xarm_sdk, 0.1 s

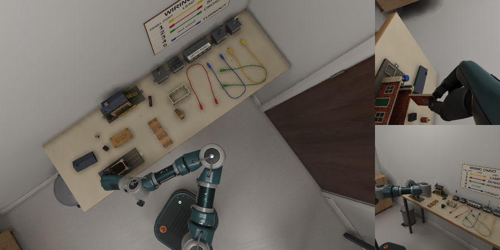R 519 -175 131, 56 -23 -80, 56 81 16, 0, tips 15 37 125, 17 51 125, 6 45 63, -10 43 56, -22 42 51. Base. Camera 276 -451 1277, 6 -9 -99, -84 -54 0
arm.set_servo_cartesian([519.3, -175.2, 130.6, 168.4, 35.7, 138.4])
arm.set_gripper_position(0)
arm.move_thumb(15.1, 37.3, 124.6)
arm.move_index(16.6, 51.2, 125.4)
arm.move_middle(6.3, 45.2, 62.5)
arm.move_ring(-9.8, 42.8, 55.5)
arm.move_little(-21.8, 41.6, 50.5)
base.move(0.0, 0.0, 0.0)

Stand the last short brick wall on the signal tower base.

arm.set_servo_cartesian([530.7, -154.9, 128.0, 167.6, 35.4, 144.8])
arm.move_thumb(17.1, 49.2, 120.6)
arm.move_index(16.9, 46.1, 123.4)
arm.move_middle(6.3, 45.2, 62.4)
arm.move_ring(-10.0, 42.7, 55.6)
arm.move_little(-21.4, 41.6, 50.5)
base.move(0.1, -0.2, 0.0)
